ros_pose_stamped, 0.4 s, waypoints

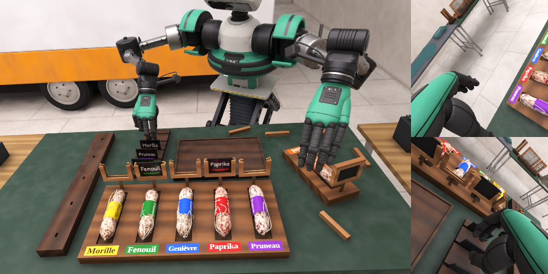R 536 -111 935, 2 0 -100, 90 44 1, 24, tips 15 28 124, 24 66 125, 6 66 125, -10 40 66, -21 39 60. L 626 419 1109, 0 0 -100, -100 0 0, 96, tips 15 12 123, 21 -106 124, 4 -106 125, -13 -107 122, -28 -104 102. Base. Camera 1148 475 1485, -70 -43 -57, -49 87 -5
right_pose: {position: {x: 0.5360, y: -0.1110, z: 0.9354}, orientation: {x: 0.531, y: 0.847, z: 0.002, w: 0.008}}
right_gripper: {position: 0.0238}
right_thumb: {thumb_x: 0.0150, thumb_y: 0.0275, thumb_z: 0.1239}
right_index: {index_x: 0.0240, index_y: 0.0663, index_z: 0.1253}
right_middle: {middle_x: 0.0062, middle_y: 0.0664, middle_z: 0.1250}
right_ring: {ring_x: -0.0096, ring_y: 0.0400, ring_z: 0.0659}
right_little: {little_x: -0.0210, little_y: 0.0389, little_z: 0.0596}
left_pose: {position: {x: 0.6258, y: 0.4194, z: 1.1093}, orientation: {x: 0.707, y: -0.707, z: 0.002, w: 0.000}}
left_gripper: {position: 0.0960}
left_thumb: {thumb_x: 0.0151, thumb_y: 0.0120, thumb_z: 0.1231}
left_index: {index_x: 0.0211, index_y: -0.1057, index_z: 0.1242}
left_middle: {middle_x: 0.0040, middle_y: -0.1062, middle_z: 0.1253}
left_ring: {ring_x: -0.0125, ring_y: -0.1069, ring_z: 0.1216}
left_little: {little_x: -0.0281, little_y: -0.1044, little_z: 0.1022}
base: {forward: 0.0000, left: 0.0000, turn_left: 0.000}

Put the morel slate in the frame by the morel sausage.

right_pose: {position: {x: 0.5264, y: -0.1637, z: 0.9227}, orientation: {x: 0.535, y: 0.845, z: -0.006, w: 0.003}}
right_gripper: {position: 0.0240}
right_thumb: {thumb_x: 0.0151, thumb_y: 0.0273, thumb_z: 0.1239}
right_index: {index_x: 0.0239, index_y: 0.0664, index_z: 0.1253}
right_middle: {middle_x: 0.0062, middle_y: 0.0665, middle_z: 0.1250}
right_ring: {ring_x: -0.0096, ring_y: 0.0401, ring_z: 0.0660}
right_little: {little_x: -0.0208, little_y: 0.0388, little_z: 0.0595}
left_pose: {position: {x: 0.6260, y: 0.4194, z: 1.1099}, orientation: {x: 0.707, y: -0.707, z: 0.002, w: 0.000}}
base: {forward: -0.0001, left: 0.0000, turn_left: 0.000}
